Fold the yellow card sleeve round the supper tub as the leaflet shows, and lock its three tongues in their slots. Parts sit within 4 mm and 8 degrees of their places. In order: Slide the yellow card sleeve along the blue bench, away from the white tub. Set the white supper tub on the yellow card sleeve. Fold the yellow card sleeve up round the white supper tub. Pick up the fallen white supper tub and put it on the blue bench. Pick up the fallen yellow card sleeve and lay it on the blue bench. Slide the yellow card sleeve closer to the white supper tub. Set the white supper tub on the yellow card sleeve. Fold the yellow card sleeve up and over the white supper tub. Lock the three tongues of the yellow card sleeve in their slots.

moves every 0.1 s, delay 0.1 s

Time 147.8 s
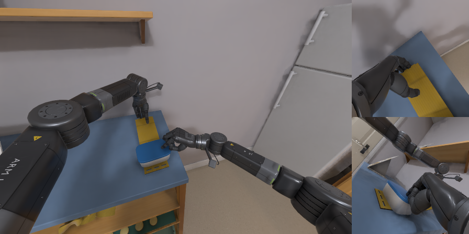C535 R486604341418556507444417505000t521545580i517547624m506544574r490540567l478539560e593595285 L458603391512595470534468411069t515495625i521411625m504412625r488411621l472410609e431549309 E505528

L502477491497500499500
L503474489
L505474487498500499500
Rt499497502i500501500 L506473484498500499500
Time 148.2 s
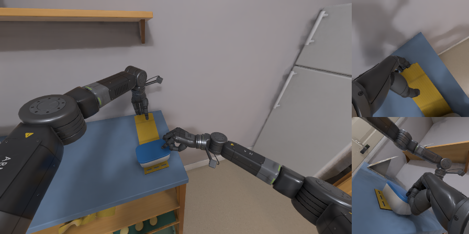C535 R486604341418556507444417505000t521543581i517547624m506544574r490540567l478539560e593595285 L459594387513594468534465412069t515495625i521411625m504412625r488410621l472410609e430546308 E505528

L506474482497500499500r500501500
Rt499498501i500502501 L506476481
L506479481i500501500
Ri499503501 L506482481501500500500e487485493
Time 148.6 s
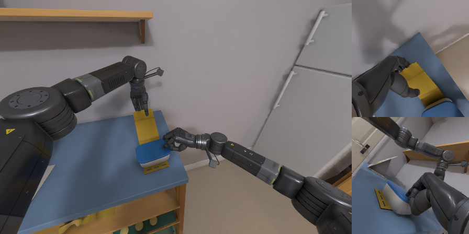C535 R486604341418556507444417505000t521543581i518546624m506544574r490540567l478539560e593595285 L462585381514593465533463413069t515495625i521411625m504412625r488410621l473409609e427540307 E505528

Rt500499501 L506486483
L504491488501500500500
L502496493
Rt500499501 L501498497
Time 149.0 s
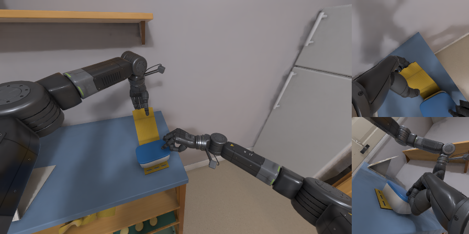C535 R486605341418556507444417505000t521543580i517548625m506544574r490540567l478539560e593595285 L464581376513593467533464413069t515495625i521411625m504412625r488411621l472409609e422536304 E505528

Rt500499501 L500499498
R498502499
Rt500499501
hold
L501496495
R499502497t500499501i500499500 L503493490502500501500
L506488482504500502500
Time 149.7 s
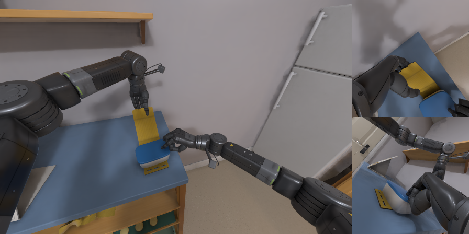C535 R486605341418556507444417505000t521544580i517548625m506544574r490540567l478539560e593595285 L464580375513593466533464413069t515495625i521411625m504412625r488411621l473409609e422536304 E505528

R499501496 L509484476506500502500l500501500
R498501495t500499501 L510483471506500502500
R498501494 L511484469507500502500
Rt501500501 L511487468507500503500e488487489
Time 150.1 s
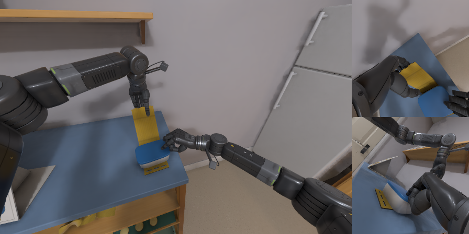C535 R486605340418556507444417505000t521544580i517549625m506544574r490540567l478539560e594595284 L467575367511596473534471410069t515495625i521412625m504412625r488411621l473411609e416532300 E505528

R500501497 L512489468507500503500e490487489
L511491470506500502500e492488490
Ri500498499 L510493473505500502500l499497499
L507495480503500501500
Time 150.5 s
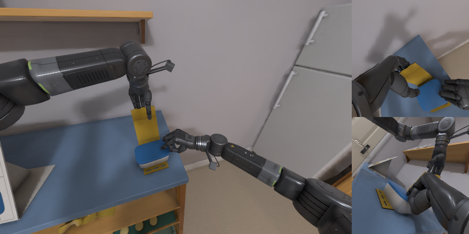C535 R486605340417556507444417505000t521544581i517549625m506544574r490540567l478539560e594595284 L471571356507598483535481408069t515495625i521412625m504412625r488411621l473413610e411526296 E505528

Ri500497499 L504498488l499496499
Ri501495499 L502498495l499496498
hold
Ri500497499 Ll500498499
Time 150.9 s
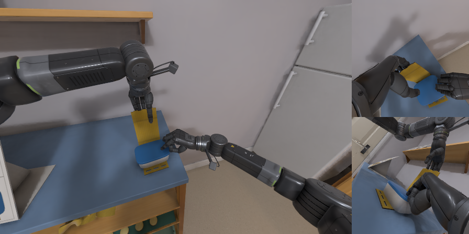C535 R486605340417556507444417505000t522544581i517549625m506544574r490540567l478539560e594596284 L473570351506599486535484408069t515495625i521411625m504412625r488411621l473411609e410525294 E505528

Rt499500500 Ll500498499
hold
hold
Ll499497499
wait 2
L503500488503500501500
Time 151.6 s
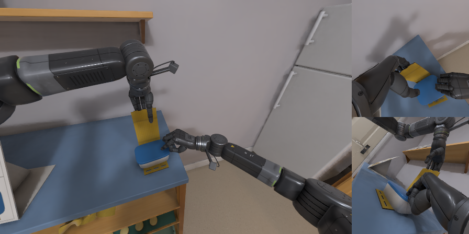C535 R486605340417556507444417505000t521544581i517548625m506544574r490540567l478539560e594596284 L473570351506599485535484408069t515495625i521411625m504411625r488411621l473412609e410524294 E505528

L507500476505500502500
L509500467506500502500
L509501466506499502500
L510504467506499502500e502492496
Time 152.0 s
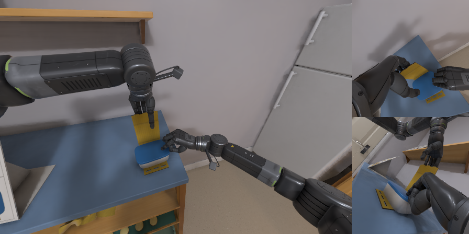C535 R486605340417556507444417505000t521544581i517548625m506544574r490540567l478539560e594596284 L476570342504600491535491407069t515495625i521411625m504411625r488411621l473412609e409523293 E505528

L511506468506500502500e505491497
Rt500500499 L511509470504500502500e507492499
L510509473503500502500
L506506482m499501501
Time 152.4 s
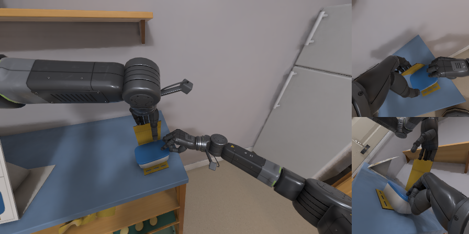C535 R486605340417556507444417505000t521544580i517548625m506544574r490540567l478539560e594596284 L480573331501600499536499407069t515495625i521411625m504411625r488411621l473412609e410520292 E505528

Rt501500500 L503502492
L500499498500500500500
Lm500501500
hold
L502502495m500501499
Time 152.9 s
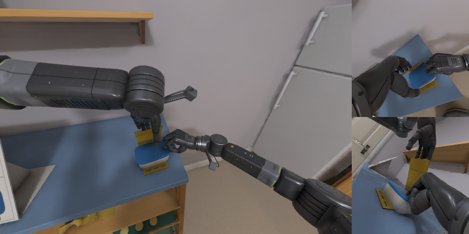C535 R486605340417556507444417505000t521544580i517548625m506544574r490540567l478539560e594596284 L481574328500600500536500407069t515495625i521411625m504411626r488411621l473412609e412519292 E505528

L505507487501500500500
L507512480
L508515478502500501500
Rt499500500 L508516480
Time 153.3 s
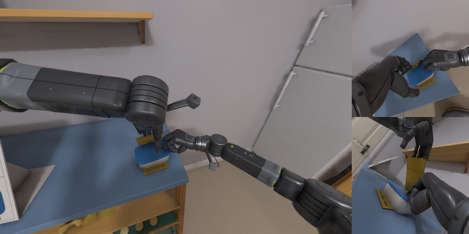C535 R486605340417556507444417505000t522544580i517548625m506544574r490540567l478539560e594596284 L483578324500600501536501407069t515495625i521411625m504411625r488411621l473411609e413519293 E505528

L507516482502500501500m501501500
L505513486
Ri501496499m500500501 Lm501502500
Li500502500
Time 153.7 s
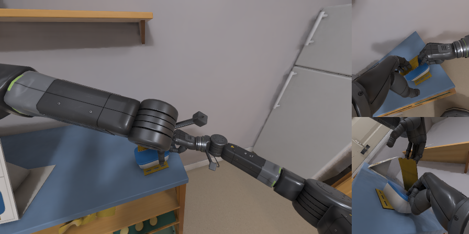C535 R486605340417556507445417505000t521544580i517549625m506543574r490540567l478539560e594596284 L485584318499600504536504407070t515495625i521411625m504411625r488411621l473411609e417520295 E505528

Lm500502500
hold
Rm500501501 L499498500t500504499i500497500m500498500r500496500l499494498
Ri500495498 L493490510499500499500t500509499i501490500m500490500r500490500l499490496
L486481522498500499500t500514499i501482499m500484500r500487500l499487494
L480475536497500499500t500517497i500482496m500481498r500483498l500489494e477501489
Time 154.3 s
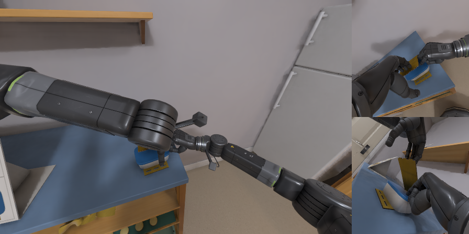C535 R486605340417556507445417505000t521544580i517549625m506544575r490540567l478539560e594596284 L484583319499600503536503407075t515498624i521408626m504409625r488407622l473407608e416520295 E505528

Ri501494498 L478476544t500517494i500484494m500484496r500483495l500488493
L478481550t500516492i499487492m500484492r500483492l500486490
Rm500500499 L479487552t498512493i500489493m500487492r500490494
Ri501496498 L480490551i500491493m500493495r500494496
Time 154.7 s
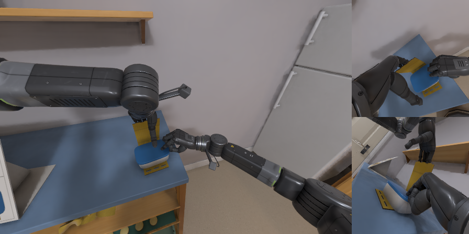C535 R486605340417556507444417505000t521544580i517548625m506544575r490540567l478539560e594596284 L478575332500600500536500407096t515517621i521391623m504389623r487389619l473396602e409521291 E505528

L482489547t501502498i500497497l499496497e500505503
Ri500497499 L486485537m500501501e502500501
L490483528r500499500l499496497
L495487514l499496496
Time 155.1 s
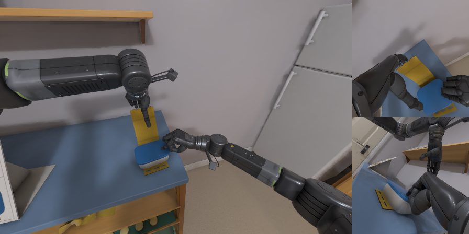C535 R486605339417556507444417505000t521544580i518546624m506544574r490540567l478539560e594596284 L469570353500600499536499407096t515525615i521381616m504380616r487380613l473387596e408523292 E505528

hold
L500498500t500501500
hold
hold
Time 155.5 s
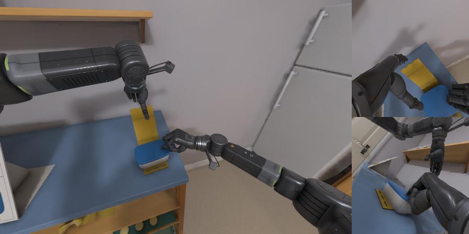C535 R486604339417556507444417505000t521544580i517548624m506544574r490540567l478539560e594596284 L468567357500600500536500407096t515525615i521381616m504380617r487380613l473386595e408523292 E505528

R504491500i500497499 L506504484501499500500
R511481501 L511512470503498501500
R525477502 L514526464505497502500
R536481501i500502501 L514540467506496503500e506504506
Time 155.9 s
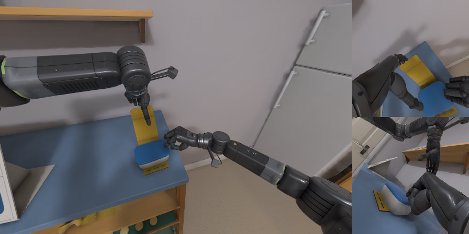C535 R488602340417556507444417505000t521544580i518545624m506544574r490540567l478539560e596594284 L470569352500600502537502407096t515526615i521381616m504380617r487380613l473386595e408523291 E505528

R537487502 L514551473506496503500e512509512
R530491501 L512554479506496503500e515514516
R517495500500500500500 L509549484505497502500e517515516
L507539487504498502500
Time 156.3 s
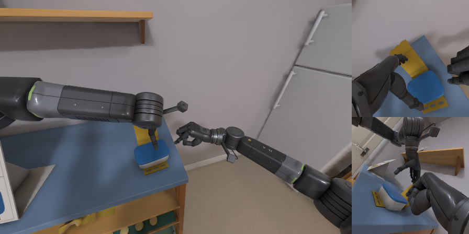C535 R501596341417556507444417505000t521544580i518547624m506544574r490540567l478539560e603590281 L475590341495599511542512410096t515526615i521381616m504380617r487380613l473386595e411526296 E505528

L504522492503499501500
R499499499
hold
hold
